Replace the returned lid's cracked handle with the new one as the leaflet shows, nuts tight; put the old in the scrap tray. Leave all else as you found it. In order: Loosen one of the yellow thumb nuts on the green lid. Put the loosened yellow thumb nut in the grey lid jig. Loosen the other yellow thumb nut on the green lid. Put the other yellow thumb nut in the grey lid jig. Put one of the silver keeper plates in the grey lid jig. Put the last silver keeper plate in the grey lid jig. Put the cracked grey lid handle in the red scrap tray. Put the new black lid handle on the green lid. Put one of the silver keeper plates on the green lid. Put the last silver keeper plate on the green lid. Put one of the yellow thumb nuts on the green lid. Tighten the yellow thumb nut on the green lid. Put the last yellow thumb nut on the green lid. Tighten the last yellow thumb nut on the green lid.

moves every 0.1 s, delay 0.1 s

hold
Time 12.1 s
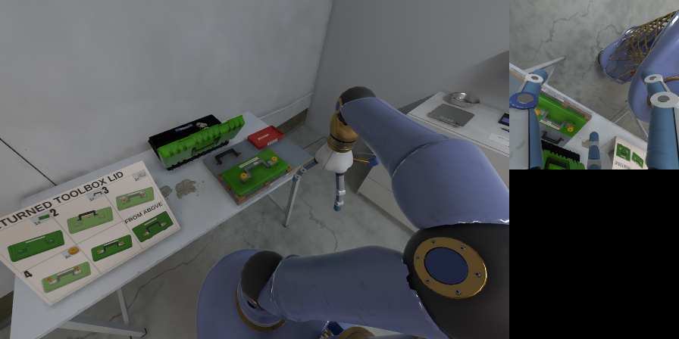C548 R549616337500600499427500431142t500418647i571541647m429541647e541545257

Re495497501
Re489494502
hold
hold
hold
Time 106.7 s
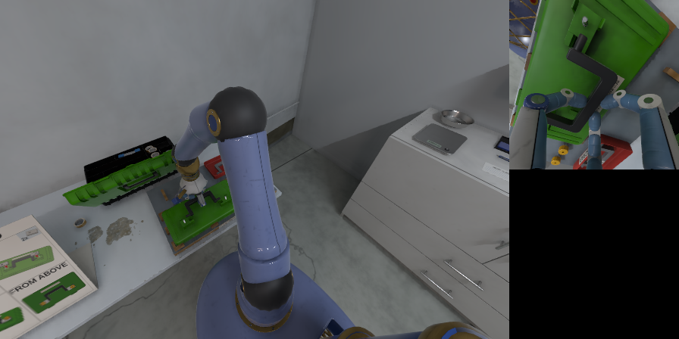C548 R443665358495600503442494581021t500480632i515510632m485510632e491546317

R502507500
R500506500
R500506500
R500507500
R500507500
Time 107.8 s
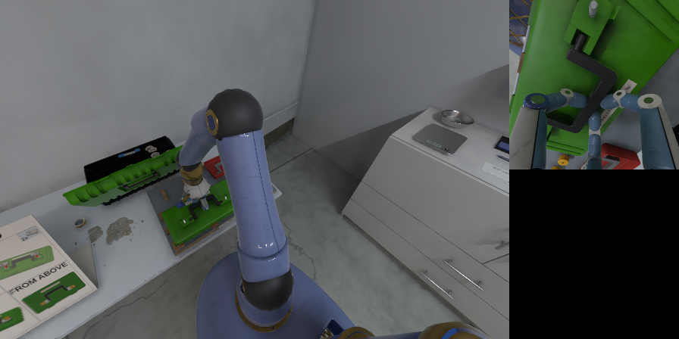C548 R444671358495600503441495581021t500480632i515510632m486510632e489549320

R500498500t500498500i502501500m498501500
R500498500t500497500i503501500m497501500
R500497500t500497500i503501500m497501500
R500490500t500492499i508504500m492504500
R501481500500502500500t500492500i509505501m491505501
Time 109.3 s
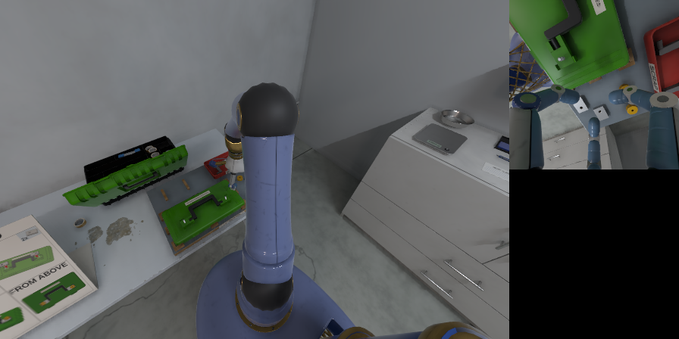C548 R485658377498600501539500592046t500469633i527516632m473516633e502544314

R539516519499529499500
R527525513500525499500
R514528507500520499500
R505525503500515499500
R501515500500509499500
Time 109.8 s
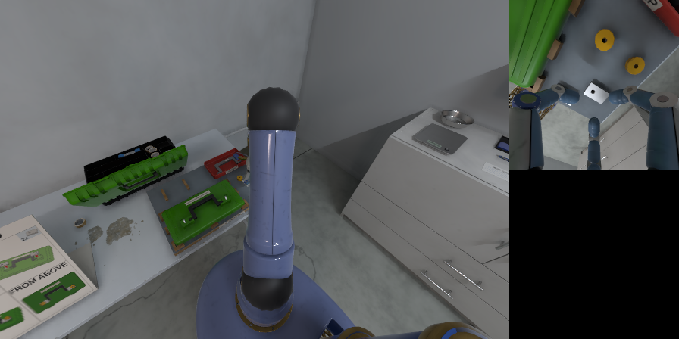C548 R501668384499600499577501564046t500469633i527516632m473516633e506550324

hold
hold
hold
R500509500501499500500
R500517500
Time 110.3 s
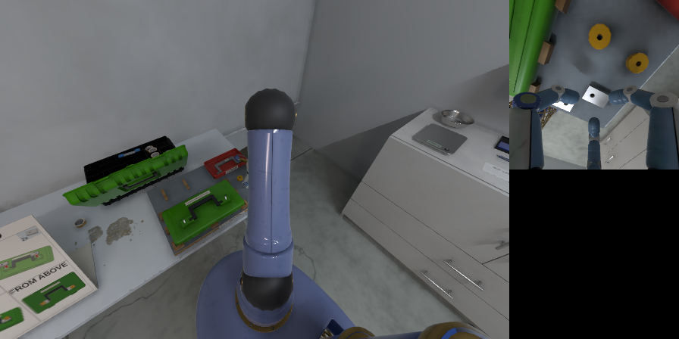C548 R501671384500600500580500559046t500469633i527516632m473516633e505551326

R500518500
R500513500500499499500
R501507500
hold
R500500500
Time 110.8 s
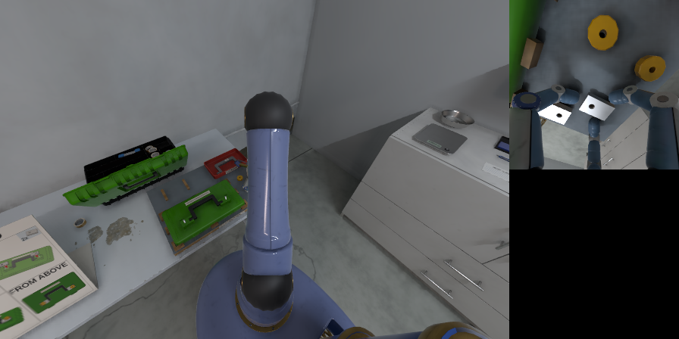C548 R501678384501600500579500561046t500469633i527516632m473516633e504554330

hold
R500500500t500502500i498499500m502499500
Rt500504500i496498500m504497500
hold
Rt500504500i496498500m504497500
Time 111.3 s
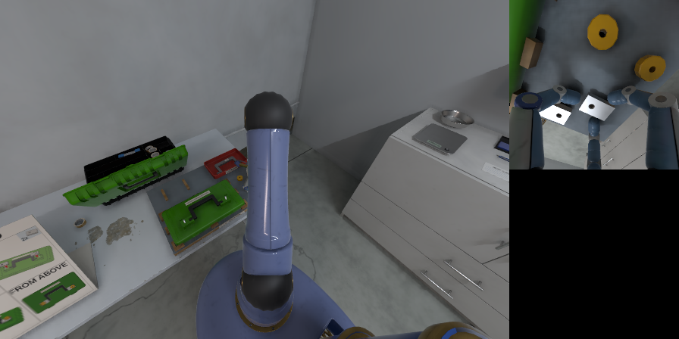C548 R501678384501600500580500561041t500471633i525514632m475514633e504554330

Rt500505500i496498500m505498500
Rt500505500i496498500m505498500
Ri496497500m505498500
Rt500499499i499499499m501499499
Rt500500498i497498498m504498497
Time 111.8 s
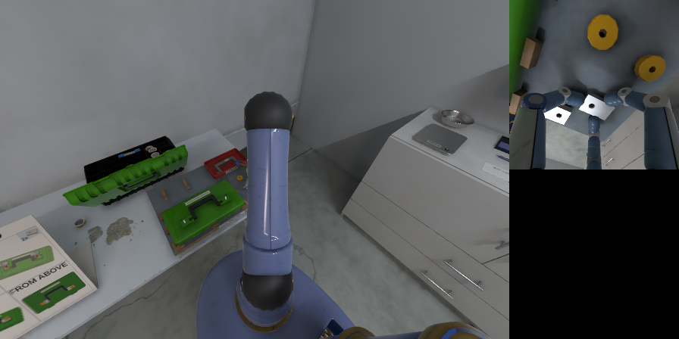C548 R501678384501600500580499561031t500476633i521512633m480512633e504554330

Rt500502498i494497497m506497496
R500499500i495498497
R500492500
R500484500
R500475500
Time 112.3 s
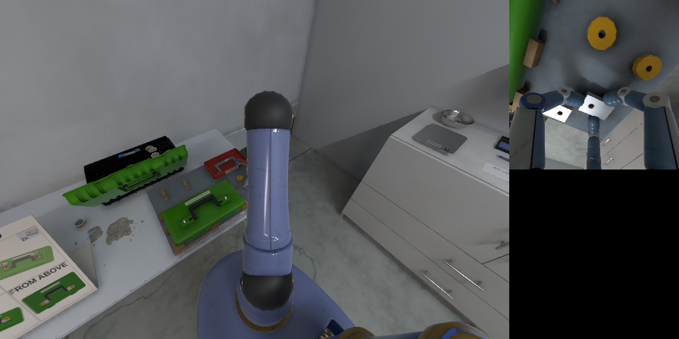C548 R501676384501600500580499561031t500476632i521511632m480511632e504554330

R498468499
R490462492
R480463484i494499497
R467476474500501500500e493484472
R457491467
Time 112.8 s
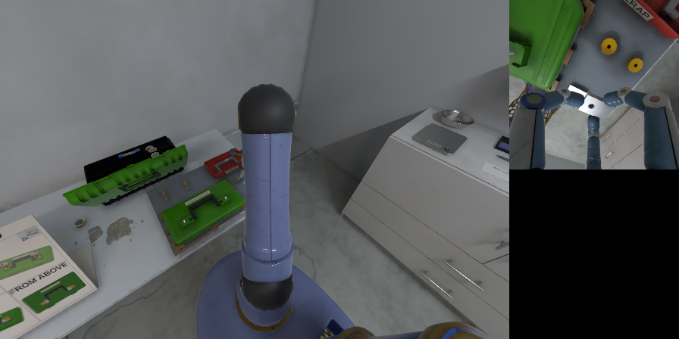C548 R495659379501600501580499560031t500476632i521511632m480511632e502546318

R453498464
R452501463
R452502463499500501500
R452502463
R452501463
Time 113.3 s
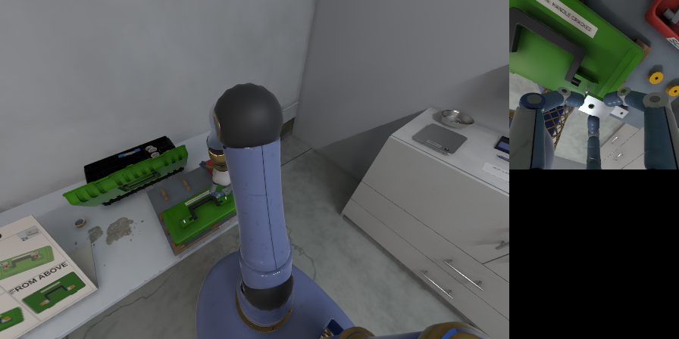C548 R470658360501600501580499560031t500476632i521511632m480511632e495540306

R453501463
R456501465
R460501469499501501500
R465501473
R471501477
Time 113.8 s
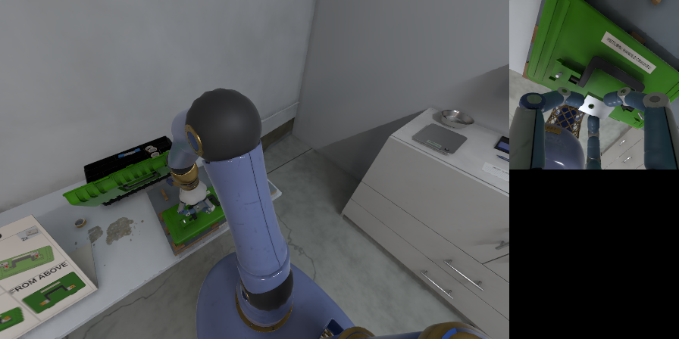C548 R446659342501600501581499559031t500476632i521511632m480511632e488540300

R477500481
R482500486
R490500493
R497500498
hold
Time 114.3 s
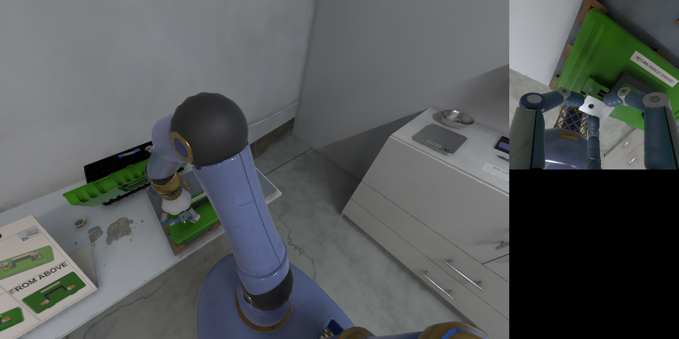C548 R437659335500600501581499559031t500476632i521511632m480511632e484540299

hold
R500500500
hold
R497504501500500499500
R495508501501500497500
R496509501
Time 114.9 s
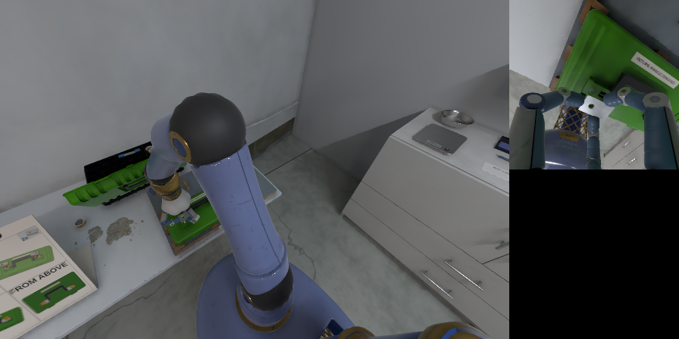C548 R436660335501600501581499559031t500476632i521511632m480511632e483541300

R499507500
R501506501t500501500
R500507500
R500508500
R500509500
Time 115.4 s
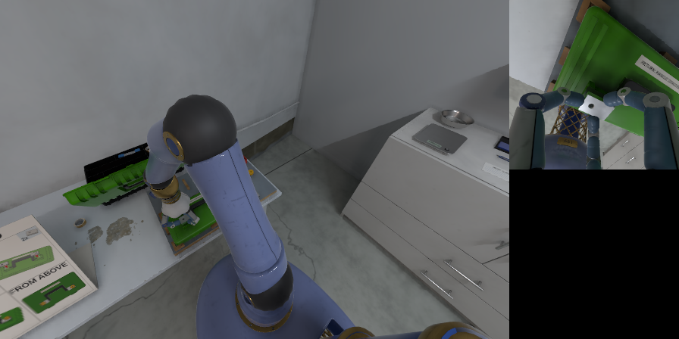C548 R435665335503600501581497559031t500476632i521511632m480511632e479542302

R500508500e498503507
R500506500
R500503500
hold
hold
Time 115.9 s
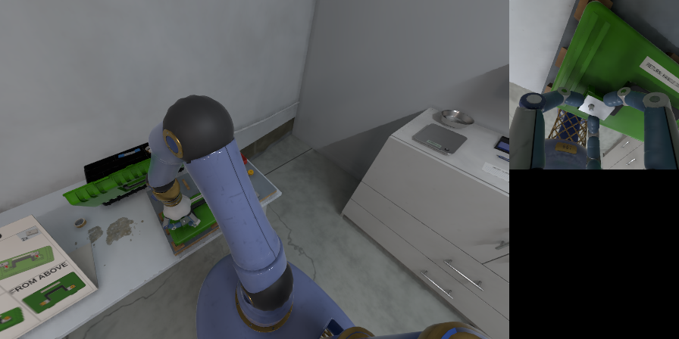C548 R435668335503600501581497559031t500476632i521511632m480511632e478544305

hold
R501500500500498500500t500501500i497499499m503499499
Rt500501500i499500500m501500500
R500500500500499500500t500499500i501501500m499501500
R500499500t500498500i502501500m498501500
Rt500497500i502501500m498501500
R500497500t500497500i503501500m497502500
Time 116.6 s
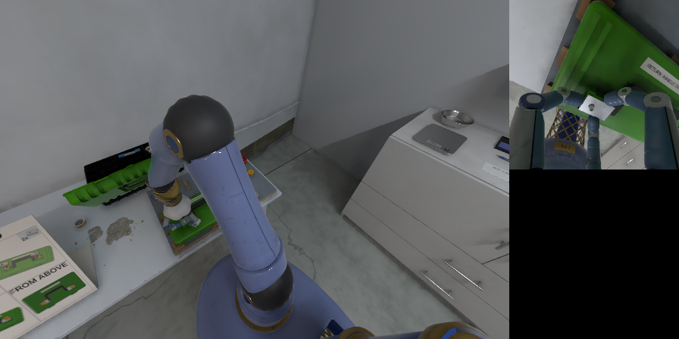C548 R435668335503600501579497561033t500475632i522512632m479511633e478544305

R500491500t500495500i504503500m495504500
R501483501500497500500
R507477504500484500500
R515475508499470500500
R527482515499459499500
